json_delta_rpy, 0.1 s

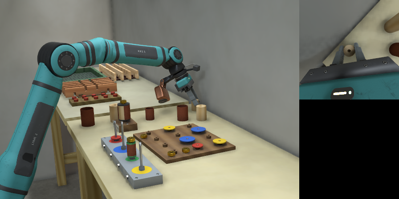R 878 354 41, 42 -21 -88, -44 -90 0, 31. Camera 338 -1430 517, 18 95 -24, 98 -19 -5

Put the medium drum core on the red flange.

{"arm": {"position": {"x": -0.6, "y": -0.6, "z": 8.9}, "grip": 0.00}}
